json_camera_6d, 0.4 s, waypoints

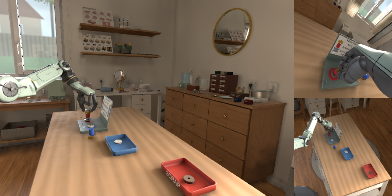R -346 64 1015, -2 98 18, 100 3 0, 25, tips 20 35 148, 30 80 150, 7 79 149, -13 48 76. Base. Camera 345, 2 -98 -18
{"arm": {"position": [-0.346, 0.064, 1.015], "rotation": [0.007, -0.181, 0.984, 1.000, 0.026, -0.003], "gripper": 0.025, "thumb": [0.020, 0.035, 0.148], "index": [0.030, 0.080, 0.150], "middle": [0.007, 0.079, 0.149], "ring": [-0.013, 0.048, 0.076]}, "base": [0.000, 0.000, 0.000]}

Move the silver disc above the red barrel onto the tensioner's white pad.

{"arm": {"position": [-0.332, 0.046, 0.984], "rotation": [0.007, -0.181, 0.983, 1.000, 0.025, -0.003], "gripper": 0.010, "thumb": [0.022, 0.062, 0.138], "index": [0.029, 0.064, 0.145], "middle": [0.007, 0.065, 0.144], "ring": [-0.013, 0.049, 0.071]}, "base": [0.000, 0.000, 0.000]}
